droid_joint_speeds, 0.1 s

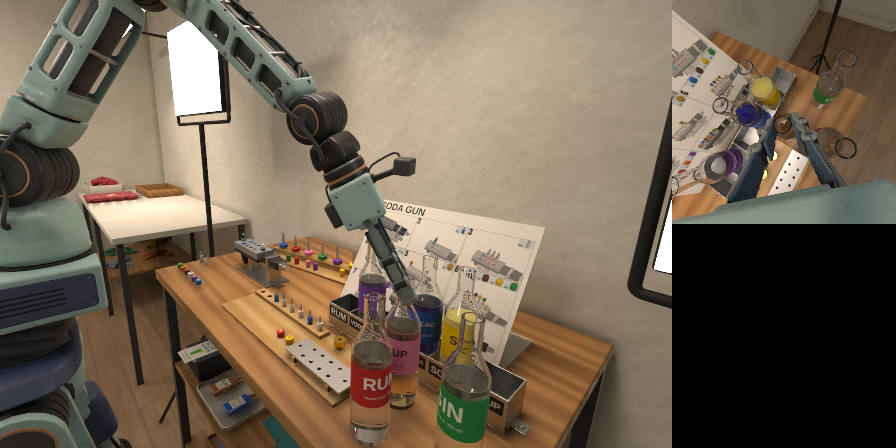R joints 30 29 -21 106 31 20 -26, 451 -437 207, 33 -34 -88, -72 -69 -1, 27. Torso joints 447. Base. Camera 63 -734 422, 63 74 -24, 77 -64 1

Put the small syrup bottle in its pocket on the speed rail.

[-0.21, -0.19, -0.26, -0.10, -0.22, 0.31, 0.23, 1.00, 0.000, 0.000, 0.000, 0.00]
